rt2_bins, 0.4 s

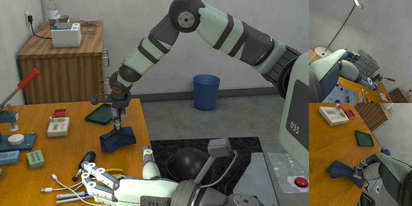R 514 -438 80, 0 15 -99, 3 -99 -15, 2, tips 12 29 106, 20 42 105, 5 44 106, -8 35 51. L 523 111 334, 32 -95 3, -95 -32 4, 81, tips 13 10 103, 18 -89 104, 3 -89 105, -11 -90 102. Camera 527 520 628, -13 -89 -44, -99 14 0

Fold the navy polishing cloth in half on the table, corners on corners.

0 128 104 115 136 128 128 255 128 128 128 128 128 128 128 128 128 128 128 128 128 128 128 128 128 128 0 128 128 128 128 128 128 128 128 128 128 128 128
